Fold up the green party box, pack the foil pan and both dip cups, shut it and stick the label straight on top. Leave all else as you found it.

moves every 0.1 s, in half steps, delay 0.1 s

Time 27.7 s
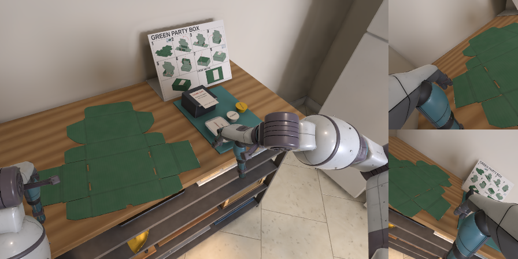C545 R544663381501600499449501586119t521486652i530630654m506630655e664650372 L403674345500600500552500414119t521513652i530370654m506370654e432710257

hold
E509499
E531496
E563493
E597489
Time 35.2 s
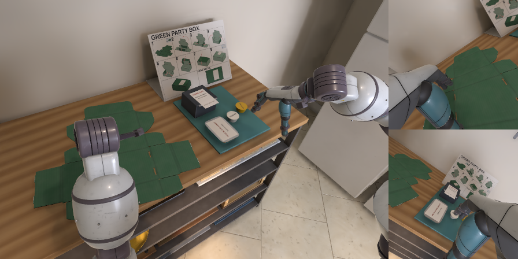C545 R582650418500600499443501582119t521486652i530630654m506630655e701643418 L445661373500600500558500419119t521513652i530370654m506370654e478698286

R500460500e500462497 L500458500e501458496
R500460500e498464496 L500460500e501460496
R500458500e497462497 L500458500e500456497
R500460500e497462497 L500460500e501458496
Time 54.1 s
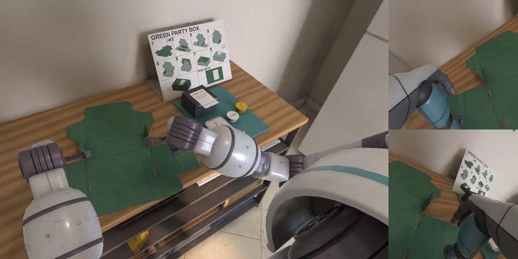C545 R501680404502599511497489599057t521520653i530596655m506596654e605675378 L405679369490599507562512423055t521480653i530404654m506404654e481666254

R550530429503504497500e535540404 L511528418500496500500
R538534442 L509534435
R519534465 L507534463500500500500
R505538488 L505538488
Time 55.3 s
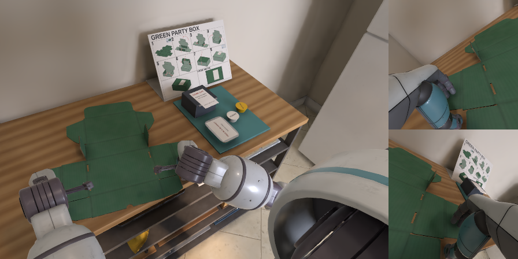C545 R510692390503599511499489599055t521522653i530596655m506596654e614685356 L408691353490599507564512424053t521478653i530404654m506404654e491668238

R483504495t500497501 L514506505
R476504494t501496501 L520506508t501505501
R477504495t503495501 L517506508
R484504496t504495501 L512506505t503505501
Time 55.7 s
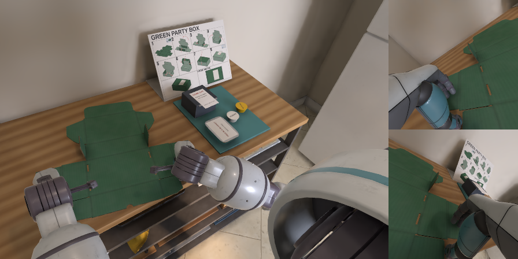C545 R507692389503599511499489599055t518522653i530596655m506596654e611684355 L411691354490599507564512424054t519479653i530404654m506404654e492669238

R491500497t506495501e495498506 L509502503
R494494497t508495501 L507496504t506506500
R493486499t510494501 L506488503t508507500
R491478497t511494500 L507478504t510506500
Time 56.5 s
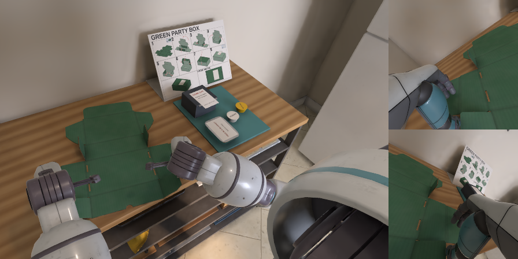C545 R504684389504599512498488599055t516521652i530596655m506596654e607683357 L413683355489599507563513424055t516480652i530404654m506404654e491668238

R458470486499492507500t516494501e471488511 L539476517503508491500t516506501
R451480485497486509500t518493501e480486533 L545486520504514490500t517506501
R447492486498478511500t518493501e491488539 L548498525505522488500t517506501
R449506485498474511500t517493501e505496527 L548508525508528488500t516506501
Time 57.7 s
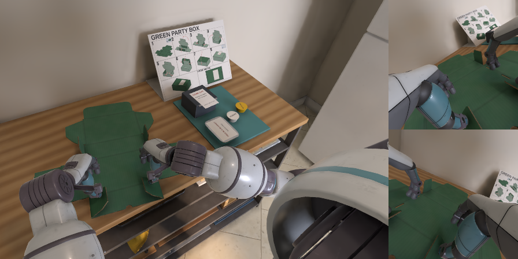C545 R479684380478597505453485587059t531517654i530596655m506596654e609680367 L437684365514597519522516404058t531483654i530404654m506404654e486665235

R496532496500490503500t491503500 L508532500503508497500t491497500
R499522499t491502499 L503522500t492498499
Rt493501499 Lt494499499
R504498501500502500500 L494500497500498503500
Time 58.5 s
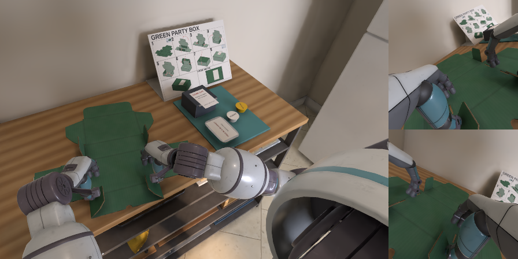C545 R482684381481598506453485587055t518521653i530596655m506596654e611681369 L435683364510598517522515403055t518479653i530404654m506404654e486664235

R541446530499482480500t503499500 L453432486488498513500t503501500
R524460539498456485500e520472579 L463440493488508508500t503500500
R502480545498444487500 L479468499t502500500
R486494547498442490500
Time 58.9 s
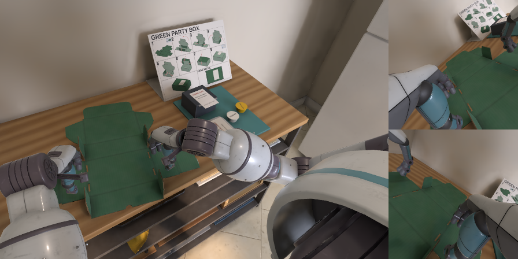C545 R489674388492600505437491577056t521520653i530596655m506596654e611677378 L425670361501600509522509403056t521480653i530404654m506404654e476657236

R479498543497442492500
R477496542497442494500
R477498542497440494500
R476502546497440494500
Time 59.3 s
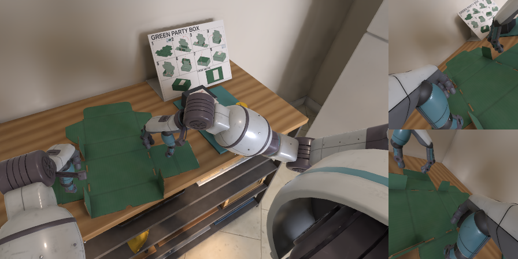C545 R485674396497600502410497543056t521520653i530596655m506596654e614669394 L425670361502600509522509403056t521480653i530404654m506404654e475656236

R473508552497442497500
R468518555497442497500
R464528559499442499500
R461534559499446501500
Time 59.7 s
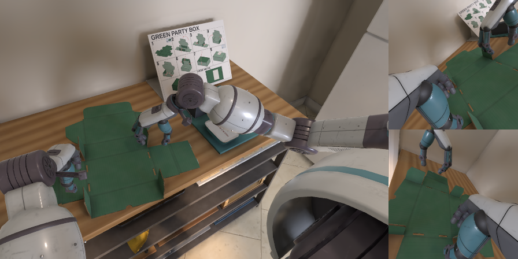C545 R479677408501600501400501500056t521520653i530596655m506596654e612658408 L425670361502600509522508403056t521480653i530404654m506404654e475656236

R464540556497454503500
R469544551499464501500
R479550543499476501500
R487544532499486501500
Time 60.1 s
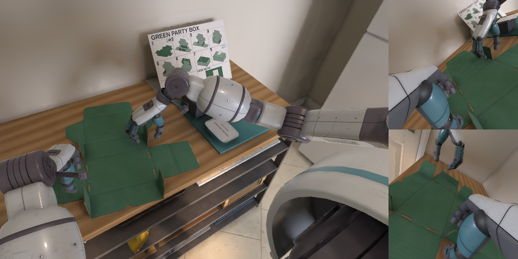C545 R472686419500600500405500469056t521520653i530596655m506596654e605650413 L425670361502600509522508403056t521480653i530404654m506404654e475656236

R495526514
hold
hold
hold
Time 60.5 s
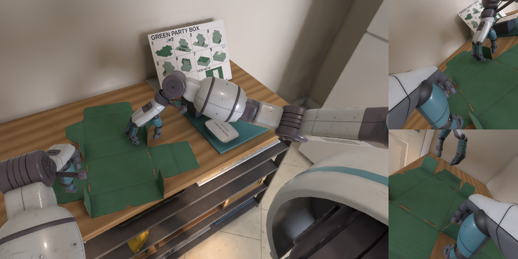C545 R471690422500600499406500465056t521520653i530596655m506596654e603650413 L425670361502600509522509403056t521480653i530404654m506404654e475656236

Rt500503500i500497500m500497500
Rt500505500i500495500m500495500
Ri500495500
Rt500504500i500495500m500495500
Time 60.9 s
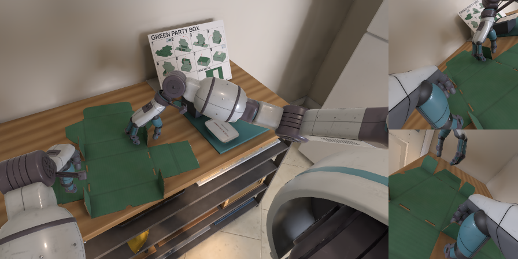C545 R471690422500600499406500465050t521523653i530592655m506593654e603650413 L425670361502600509522509403056t521480653i530404654m506404654e475656236

Rt500503500i500495500m500495500
Rt500503500i500495500m500495500
Rt500503500i500495500m500495500
Rt500503500i500495500m500495500
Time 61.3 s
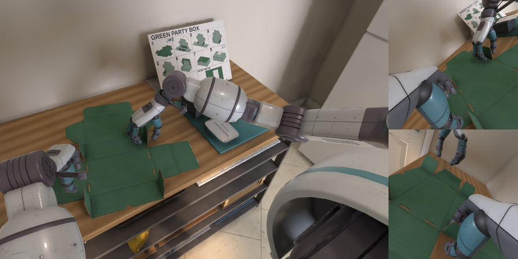C545 R471690422500600499406500465040t521527653i529586655m506587654e603650413 L425670361502600509522509403056t521480653i530404654m506404654e475656236

Rt500504500i500495500m500495500
Rt500504500i500494500m500495500
Rt500504500i500494500m500495500
Rt500504500i500494500m500495500
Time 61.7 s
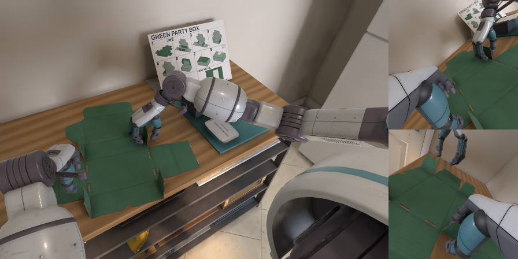C545 R471690422500600499406500465029t521531653i529579655m506580654e603650413 L425670361502600509522509403056t521480653i530404654m506404654e475656236

Rt500504500i500494500m500495500
Rt500504500i500494500m500495500
Rt500504500i500494500m500495500
Rt500504500i500494500m500495500
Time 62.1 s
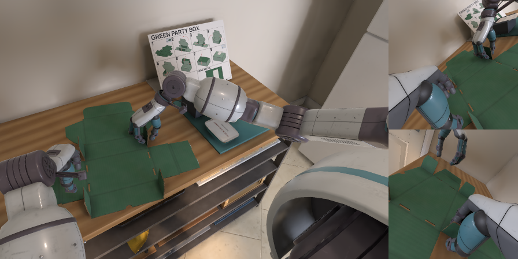C545 R471690422500600499406500465017t521536653i529572655m506574654e603650413 L425670361502600509522509403056t521480653i530404654m506404654e475656236

Rt500505500i500494500m500495500
Rt500505500i500495499m500495500
Rt500505500m500495500
Rt500505500
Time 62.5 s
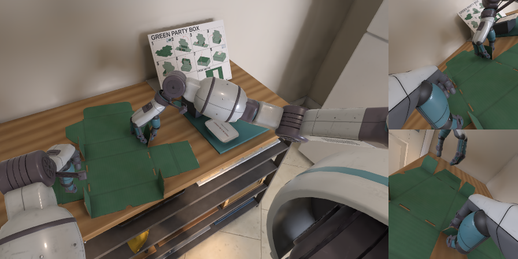C545 R471690422500600499406500465005t522541653i529565655m506567655e603650413 L425670361502600509522509403056t521480653i530404654m506404654e475656236

Rt500501500m499500500
Rt500504499i500496499m500499499
Rt501510497i500493497m500497498
Rt501514495i500490496m501496498
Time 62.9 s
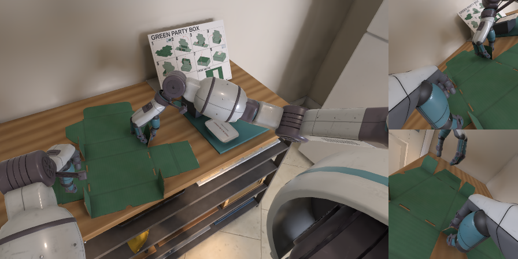C545 R471690422500600499406500465002t522543653i529564654m506566654e603650413 L425670361502600509522509403056t521480653i530404654m506404654e475656236

hold
R500500497t501513496i499490496m500495498
R499500499500498500500 L503500500
R496500510500494500500 L510500504500496500500
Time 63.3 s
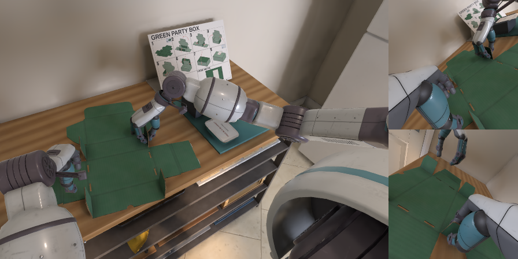C545 R471691422500600499406500465000t522545652i529564654m506564654e603650413 L425670361502600509522509403056t521480653i530404654m506404654e475656236

R492500523500490500500 L514500508500490500500
R490500531500488500500 L519500512500486500500
R490500534500486500500 L523500513500486500500
R489500536500484500500 L526500516500484500500
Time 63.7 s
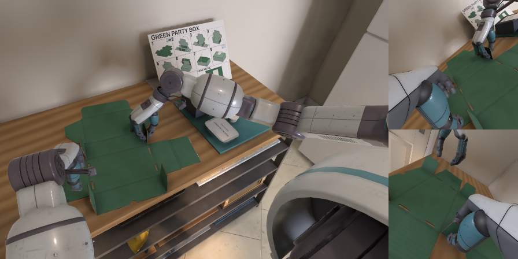C545 R469691427500600499409499458000t522545652i529564654m506564654e600647414 L429670363501600509530509405056t521480653i530404654m506404654e477658237

R487500537501482499500 L526500516500484500500
R487500534501484499500 L526502516500484500500
R488500530500486500500 L525502515500486500500
R491500524500488500500 L520500511500488500500
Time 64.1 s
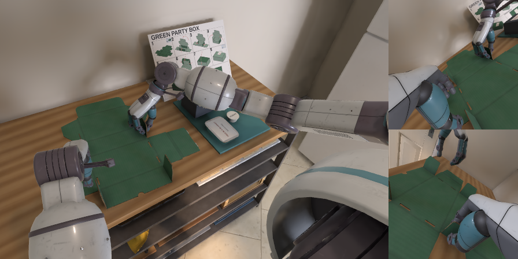C545 R467691435500600499415500447000t522545652i529564654m506564654e592641416 L434670366500600509541509409056t521480653i530404654m506404654e481662240

R494500519500490500500 L516498509500492500500
R496500510 L509500505500496500500
L501500501
hold
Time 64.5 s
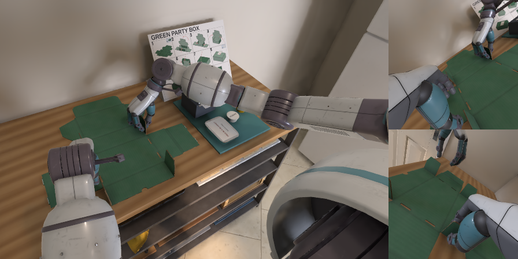C545 R466691438500600499418499442000t522545652i529564654m506564654e587637416 L437670368500600509546509411056t521480653i530404654m506404654e483665242

hold
R493500502503494500500
R487500505501490501500
R489500503500490500500
R494502503499492499500
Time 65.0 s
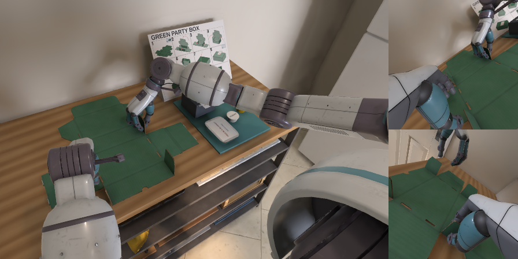C545 R464690438500600500420499439000t522545652i529564654m506564654e585636416 L437670368500600510546509411056t521480653i530404654m506404654e483665242

hold
R499500501
hold
hold
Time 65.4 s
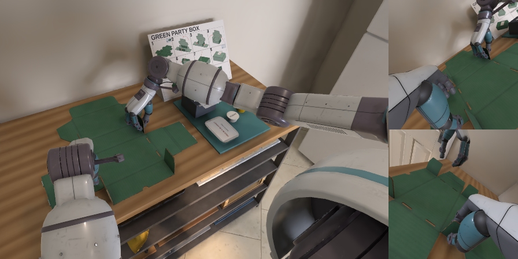C545 R463691439500600499423500437000t522545652i529564654m506563654e582634416 L437670368500600509546509411056t521480653i530404654m506404654e483665242

Rt500506498i500494498m500499499 L496502519497520503500
R500498500t500501500i500499500m500499500 L494502536496540504500e458474524
Rt500499500i500501500m500501500 L492502544497548503500
L494502544496548502500
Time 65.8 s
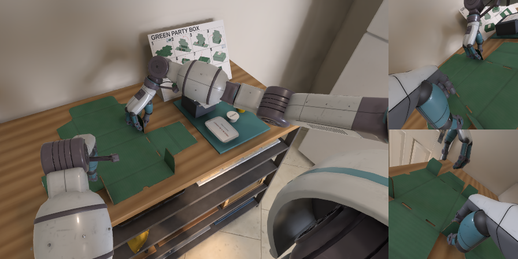C545 R463690439500600499423500437000t522544653i529565655m505564654e582634416 L436670372499600507528507404056t521480653i530404654m506404654e478662244

R500498500t500499500i500501500m500501500 L493502543496548502500
R500492500i500501500m500502500 L494502544497550503500
R500488500t500495500i500505500m500505500 L499508545497550503500
R504482498t500491500i500512500m500512500 L502518548497550503500
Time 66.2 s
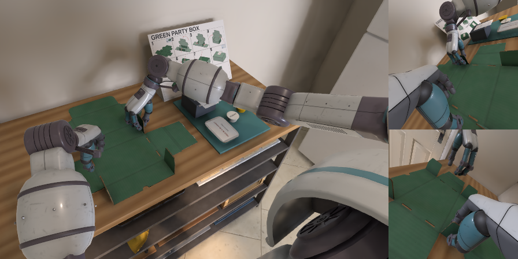C545 R463689439500600499423500437004t521543653i529567655m506566654e582633416 L435671382499600504491504401056t521480653i530404654m506404654e468655254

R512458492t500489500i500514500m500515501 L506530552499554504500
R522436485500502500500t500488500i501514500m500515501 L510538556499554504500
R531438488501514501500t500489500i501512500m500513500 L515542555499552504500
R539458496501530501500t500489500i501511500m500511500e573524522 L514546549499550504500
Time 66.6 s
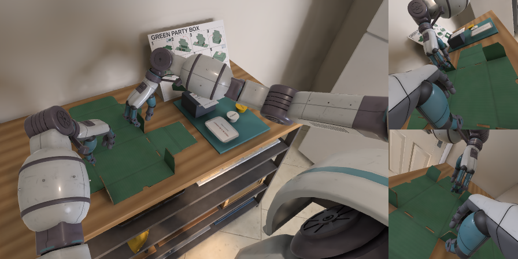C545 R466679437500600500421500438034t521530653i529583654m505583655e587634418 L436678394497600503452502412056t521480653i530404654m506404654e463651269

R545480501500544503500t500489500i500511500m500511500 L517552538499542504500
R546492507499554504500 L515552528500532503500
R547498508499558504500t500497500 L509542514500516500500
R547498508500558506500t500501500 L503528503500504500500
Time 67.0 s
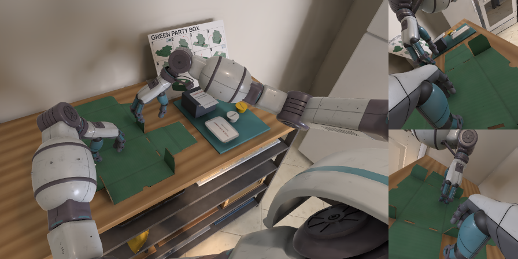C545 R476675438498600501405499469058t521518653i530595654m505596654e604641421 L440690401496600503429500429056t521480653i530404654m506404654e463650282

R546498507502558504500 L500520500
R546500507502558504500 L501520499
R546502510502558504500 L501522499
R544506511502558504500
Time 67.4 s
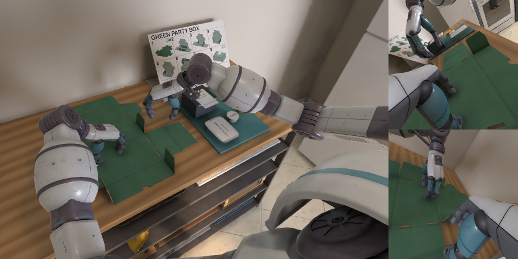C545 R486674439495600503401495513057t521519653i530596654m505596654e620649418 L440692401496600504429500430056t521481653i529405654m506404654e464651284

R544504514503558503500 L499522499
R544504514503558503500
R546504515504558504500 L499522499i501498501
R547506520506558503500
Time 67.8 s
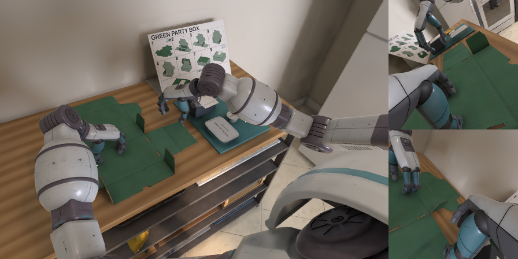C545 R497675442494600507416491554057t521519653i530596654m505596654e629658411 L440692401496600504429500430056t521481653i529405654m506404654e464651284

R549508521507556501500 Lt501498501
R549510521507558501500
R549510521506558503500 Lt502498501
R546514521504556501500 Li501497501
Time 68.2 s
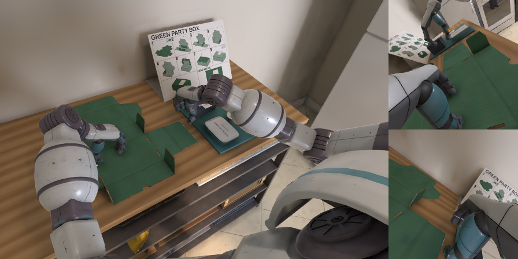C545 R509677446495599513447486584057t521519653i530596654m505596654e632666402 L440691401496600504429500429055t521480653i530405654m506404654e464651284

R535538519504546498500
R522564512501532496500e496518472
R509566505500518497500e502512480
R506554508500508497500
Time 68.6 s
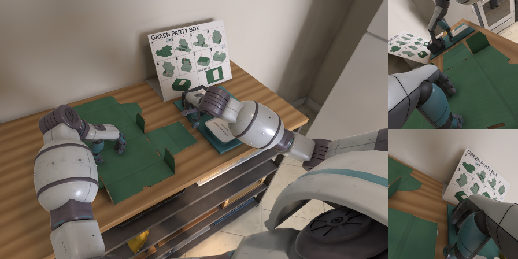C545 R515685448498599516473484595056t521519653i530596654m507596654e631671395 L440691401496600504429500430055t521479654i530404655m506404654e464651284

R503542508
R502532507
R500520506m498500500 Lt501500499
Rm498500500 Lt501500499
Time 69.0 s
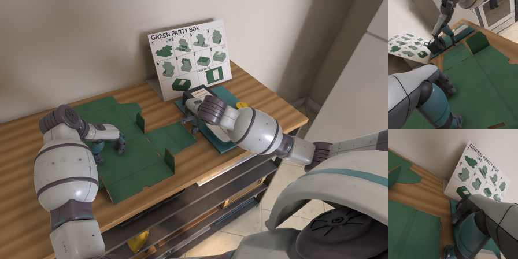C545 R516691449499598518474483595057t521519653i530596654m507596654e632672392 L440691401496600504429500430055t521480654i530404655m506404654e464651284

Rm498500500
hold
hold
hold
